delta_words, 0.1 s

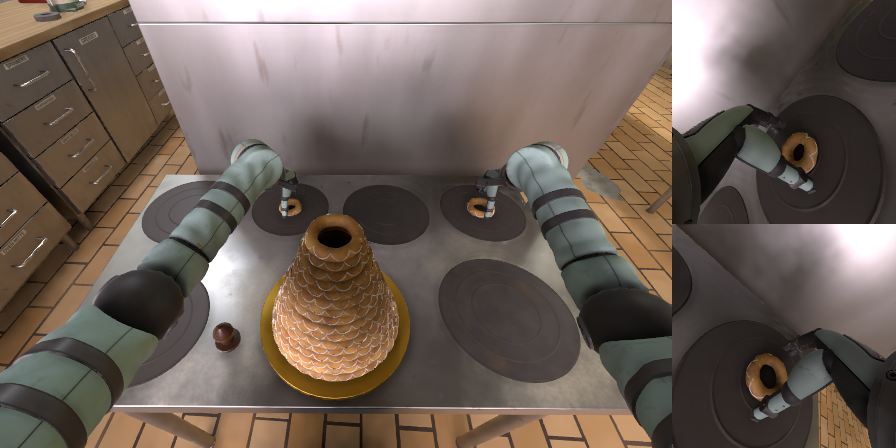R 361 484 537, 0 100 2, 19 -2 98, 81, tips 12 -10 103, 18 88 104, 4 89 106. L -114 486 541, 0 100 2, -16 2 -99, 78, tips 13 6 105, 18 -85 106, 3 -85 105. Base. Head 0 33. Camera 515, 0 73 69, 100 0 0

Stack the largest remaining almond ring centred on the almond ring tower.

R down 3t500503501i500500501m500499500 L right 0t500500500i500500500m500500500 B500500500
